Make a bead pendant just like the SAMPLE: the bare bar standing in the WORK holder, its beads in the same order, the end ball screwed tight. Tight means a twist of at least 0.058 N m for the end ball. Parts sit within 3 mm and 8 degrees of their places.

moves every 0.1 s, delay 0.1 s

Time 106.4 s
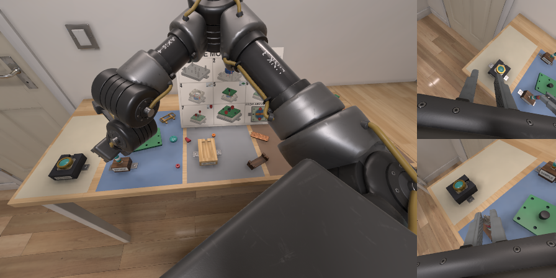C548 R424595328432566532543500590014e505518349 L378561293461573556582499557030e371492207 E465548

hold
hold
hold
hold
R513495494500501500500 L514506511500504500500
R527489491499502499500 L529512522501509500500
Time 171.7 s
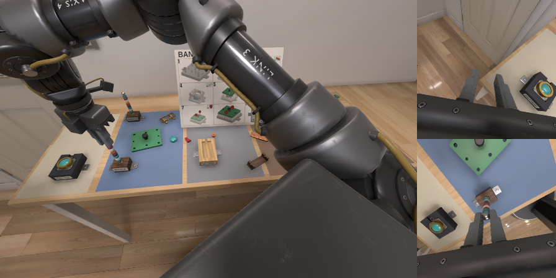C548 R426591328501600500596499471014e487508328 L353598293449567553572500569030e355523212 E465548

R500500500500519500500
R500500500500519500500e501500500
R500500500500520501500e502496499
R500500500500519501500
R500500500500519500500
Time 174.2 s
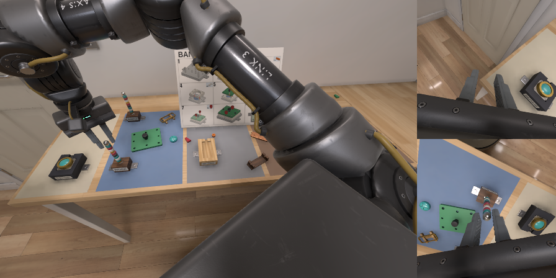C548 R426591328500600500426501433022e487510330 L353598293449567554572500569030e355523212 E465548

R500500500500487500500
R500500500500463500500
R500500500500444500500e502486491
R501500500500438500500
R501499500500437500500
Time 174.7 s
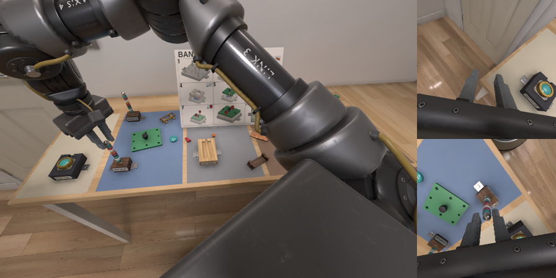C548 R426591328500600500472500404022e488508328 L353598293449567553572500569030e355523212 E465548

R501499500500436499500
R500499500500436499500e501485486
R500500500500437500500
R500500500500437500500e501493494
R500500500500437500500e500498499
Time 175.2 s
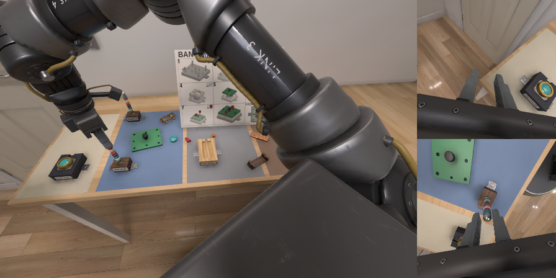C548 R426591328501600500574500433022e488501322 L353598293449567554572500569030e355523212 E465548

R500500500499437500500e500500500
R500500500500437500500e500500500
R500499500500437500500e500500500
R500499500500436500500e500500500
R501500500500436500500e500500500
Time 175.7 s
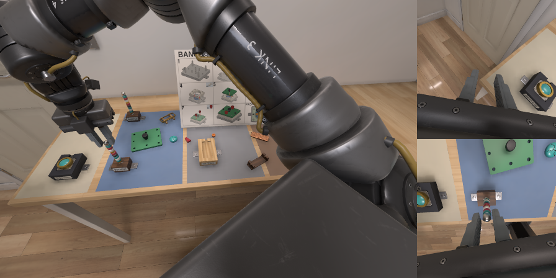C548 R426591328500600500592500538022e488500322 L353598293449567554572500569030e355523212 E465548

R501500500500437500500e500500500
R500499500500437500500e500499500
R500500500500437499500e499500500
R500500500500437499500e499501500
R500500500500437500500e500501501
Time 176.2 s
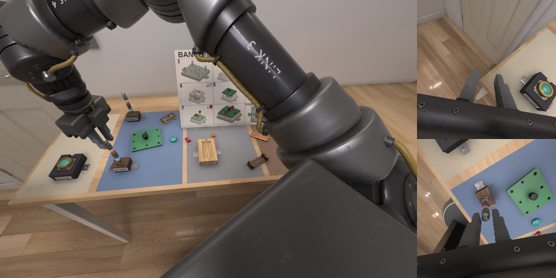C548 R426591328500600501517499598022e488500322 L353598293448567554572500569030e355523212 E465548

R500500500499436500500e501500500
R501500500499436500500e500499500
R501500500500437500500e500500500
R500500500500436500500e500500500
R500500500500436499500
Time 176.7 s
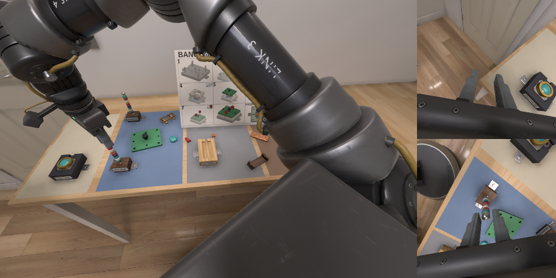C548 R426591328500600500413500549022e488500322 L353598293449567553572500569030e355523212 E465548

R500499500500437499500
R501500499500450500479
R501499499500474500500
hold
hold
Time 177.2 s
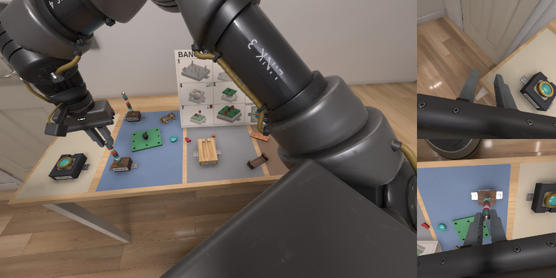C548 R426591327501600501404501472014e488497318 L353598293448567554572500569030e355523212 E465548

R500500501
hold
hold
hold
R500500500500523500500
R500500500500546501500
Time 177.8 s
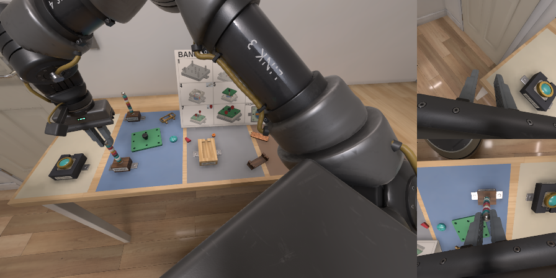C548 R426591328501600500403501474014e488497318 L353598293449567554572500569030e355523212 E465548

R500500500500557501500
R500500500500558500500
R500500500500558500500
R500500500501558500500
R500500500501558501500
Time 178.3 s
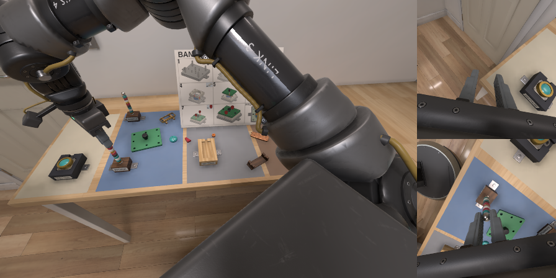C548 R426591328501600500427501568014e488502323 L353598293449567554572500569030e355523212 E465548

R500500500501557501500
R500500501500557501500
R500500501500557500500e499509506
R500500500501559500500e499503501
R500500500501558500500e499501500
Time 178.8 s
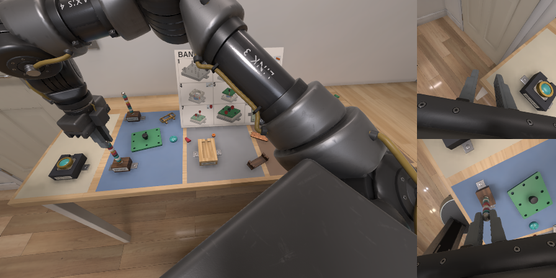C548 R426591328501600500520500598014e488508328 L353598293449567553572500569030e355523212 E465548

R500500500501558500500e500500500
R500500501500555500500e500500500
R500500500501536500500
hold
hold
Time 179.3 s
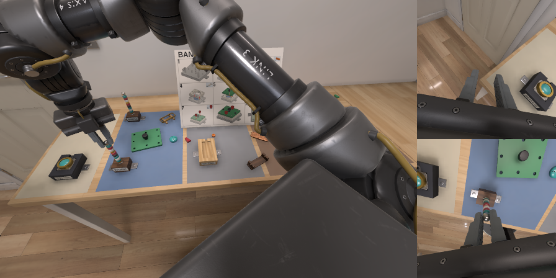C548 R426591328500600500585500553014e487509328 L353598293448567553572500569030e355523212 E465548

R501500500500500500500
hold
hold
hold
R500500500500518500500e500500500
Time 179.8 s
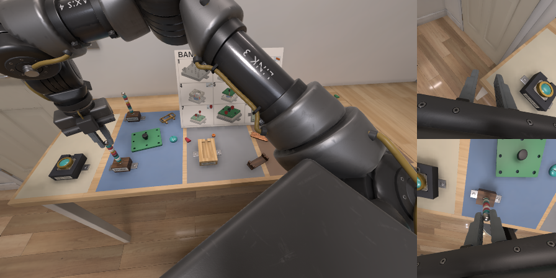C548 R426591328500600500586499551014e488509329 L353598293449567553572500569030e355523212 E465548

R500500500500537500500e500500499
R500500500500546500500e500498498
R500500500500546500500
R500500500500546501500e500500501
R500500501501547501500
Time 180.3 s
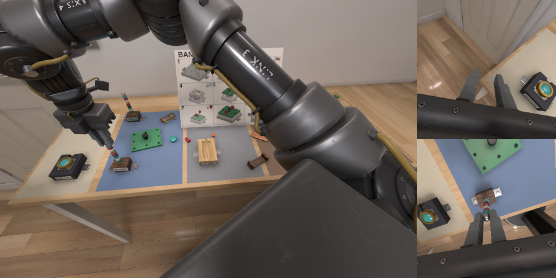C548 R426591328501600500599499488014e487509329 L353598293448567554572500569030e355523212 E465548

R500500501501547500500e501499499
R500500500500543500500
R500500500500528500500
hold
R500500501500502500500
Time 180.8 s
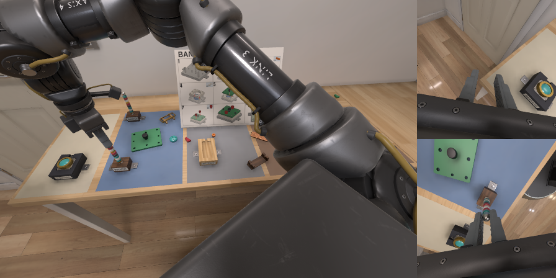C548 R426591328501600500571500430014e487509329 L353598293449567553572500569030e355523212 E465548

hold
R500500500
R500500500501508501500e502494498
R500500500501522501500e502494498
R500500500500533500500
R500500501500537500500e500500500
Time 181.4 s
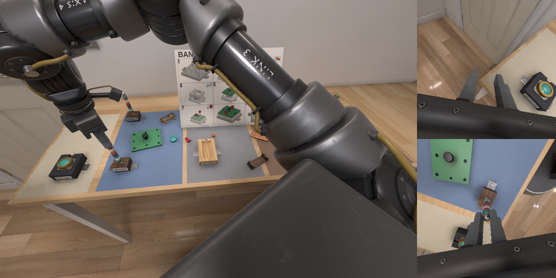C548 R426591328500600501560500420014e488508328 L353598293448567554572500569030e355523212 E465548

R500500501500537500500
R500500500500537501500e501497499
R500500500500530501500
R501500500500516500500
hold
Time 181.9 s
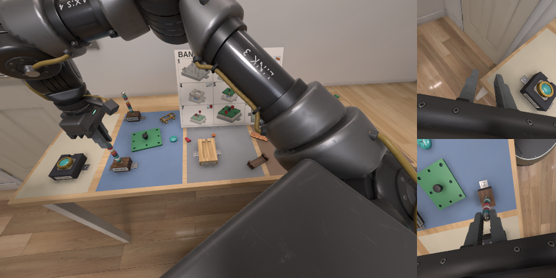C548 R426591328500600500503500400014e488508328 L353598293449567553572500569030e355523212 E465548

hold
hold
R500500500500516500500e500499499
R500500500500533500500e500498499
R500500500501541500500
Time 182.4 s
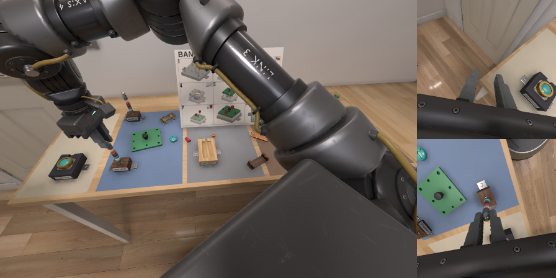C548 R426591327501600500485500401014e488508328 L353598293448567554572500569030e355523212 E465548

R500500501501539500500
R500500501500525500500
R500500501500511501500
hold
hold
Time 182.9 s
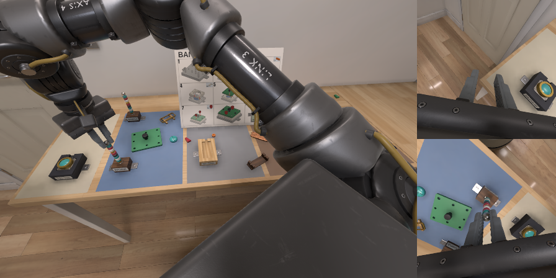C548 R426591328500600500443500418013e487510330 L353598293449567553572500569030e355523212 E465548

hold
R500500500500500500521
hold
hold
hold
hold
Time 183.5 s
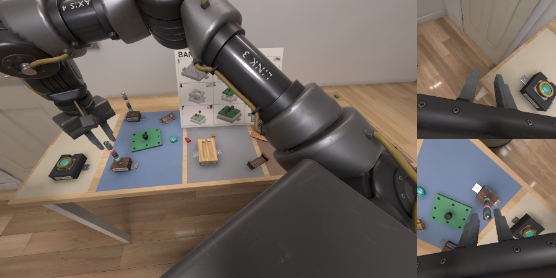C548 R426591328500600500443500418034e487510330 L353598293449567553572500569030e355523212 E465548

hold
R500497500
R501491500e501491494
R502483499e504483491
R505477498e507479490
R510474495
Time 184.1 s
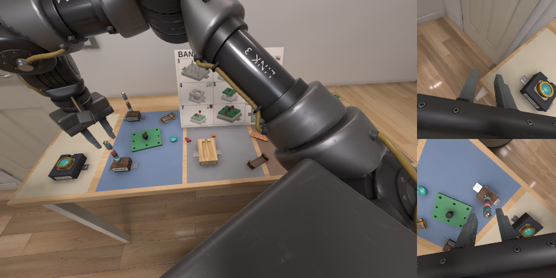C548 R426589328500600500443500418034e488507328 L353598293449567553572500569030e355523212 E465548

R518476493
R524480491
R527486490
R524491490
R516496493
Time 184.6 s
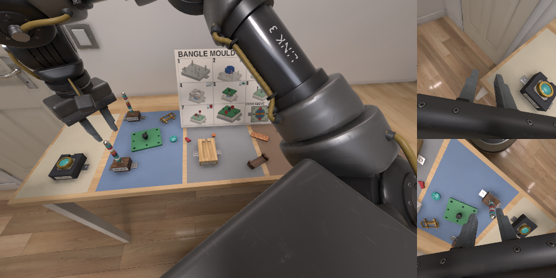C548 R435577324500600501443500418034e498498329 L353597293449567554572500569030e355523212 E465548

R508499496
R503501498
hold
hold
hold
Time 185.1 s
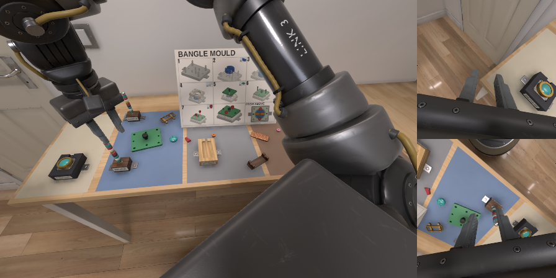C548 R440576322500600501443500418034e501497332 L353598293449567553572500569030e355523212 E465548

hold
hold
hold
hold
hold
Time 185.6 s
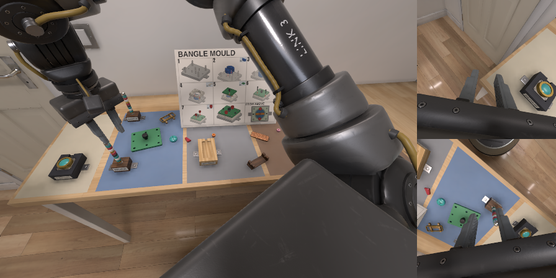C548 R440576322500600501443500418034e501497332 L353598293449567553572500569030e355523212 E465548

hold
hold
hold
hold
hold
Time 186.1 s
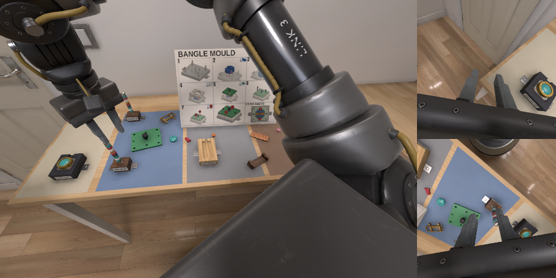C548 R440576322500600501443500418034e501497332 L353598293449567553572500569030e355523212 E465548

done
